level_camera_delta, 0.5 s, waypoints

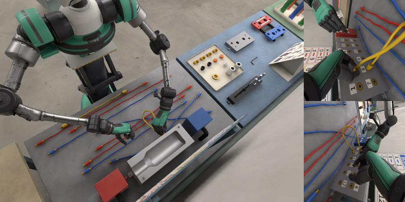R -22 935 251, 38 78 -50, 79 0 61, 14, tips 15 26 125, 16 68 125, 6 43 74, -10 40 66, -22 39 59. L 160 954 304, 41 76 -51, 77 1 64, 3, tips 18 -34 124, 16 -60 126, 7 -45 62, -10 -43 56, -22 -42 51. Base. Camera 1068, 9 89 46, 99 -10 0

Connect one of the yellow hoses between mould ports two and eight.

R502502499500500500501t500500500i500499500m500500500r500500500l500500500 L496502501499498499497t503466484i507535481m500500500r500501500l500500500 B501500500
